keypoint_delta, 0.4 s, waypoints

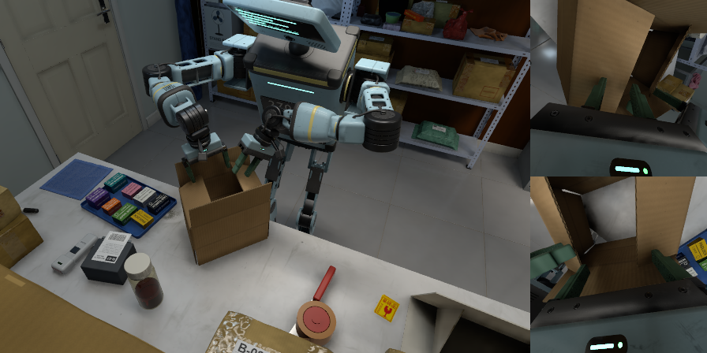R -160 723 826, 14 99 6, -88 16 -45, 110. L -59 729 834, -51 82 -26, -73 -58 -37, 42. Base. Camera 1729, 2 67 74, 100 -2 0

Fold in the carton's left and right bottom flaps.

R543539520470524486459481480 L529544515495489498468480484 B500500500
